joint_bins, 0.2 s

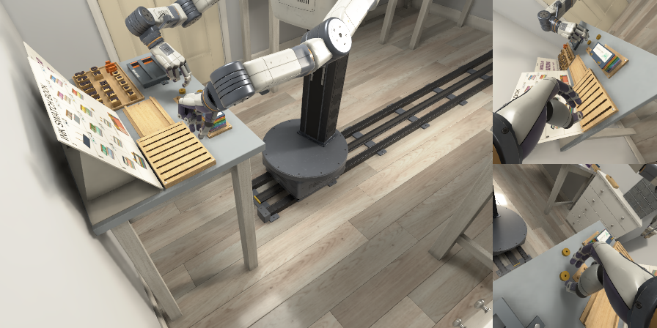R joints 50 36 -39 85 90 -94 -64, 539 -183 849, 0 0 -100, -17 99 0, 35, tips 15 22 124, 24 72 125, 6 72 125, -10 40 66, -21 39 60. L joints 79 15 -38 28 86 -91 -101, 731 169 938, 27 -17 -95, 23 97 -11, 13, tips 15 -33 125, 24 -60 125, 7 -61 126, -10 -40 66, -21 -39 60. Torso joints 624. Base. Camera 1077 716 1467, -46 -51 -72, -69 72 -6

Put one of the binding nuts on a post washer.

127 128 128 128 128 129 127 95 128 128 128 128 128 128 128 128 128 128 128 128 128 128 128 128 128 128 128 128 128 128 36 128 128 128 128 128 128 128 128 128 128 128 128 128 128 128 128 128 128 128
